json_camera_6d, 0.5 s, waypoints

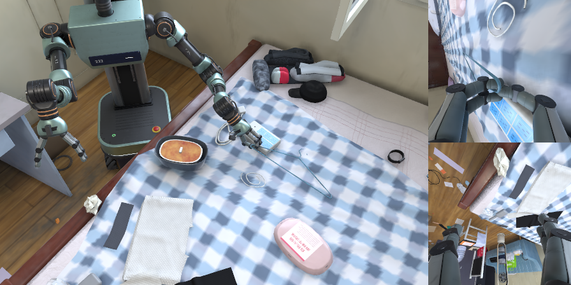R -508 57 1217, 10 92 37, 98 -15 10, 126, tips 0 -75 146, 12 74 147, -12 74 147. L 187 23 1597, 63 75 22, -52 19 83, 0, tips 0 5 128, 12 -2 129, -12 -2 130. Camera 1309, -1 -63 -78
{"right": {"position": [-0.508, 0.057, 1.217], "rotation": [-0.149, -0.353, 0.924, 0.984, -0.145, 0.103], "gripper": 0.126, "thumb": [0.000, -0.075, 0.146], "index": [0.012, 0.074, 0.147], "middle": [-0.012, 0.074, 0.147]}, "left": {"position": [0.187, 0.023, 1.597], "rotation": [-0.576, 0.637, -0.512, -0.524, 0.192, 0.830], "gripper": 0.000, "thumb": [0.000, 0.005, 0.128], "index": [0.012, -0.002, 0.129], "middle": [-0.012, -0.002, 0.130]}}

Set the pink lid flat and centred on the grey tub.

{"right": {"position": [-0.508, 0.057, 1.217], "rotation": [-0.149, -0.353, 0.924, 0.984, -0.145, 0.103], "gripper": 0.126, "thumb": [0.000, -0.075, 0.146], "index": [0.012, 0.074, 0.147], "middle": [-0.012, 0.074, 0.147]}, "left": {"position": [0.207, 0.035, 1.580], "rotation": [-0.747, 0.526, -0.406, -0.402, 0.129, 0.906], "gripper": 0.000, "thumb": [0.000, 0.001, 0.126], "index": [0.012, 0.001, 0.127], "middle": [-0.012, 0.002, 0.127]}}
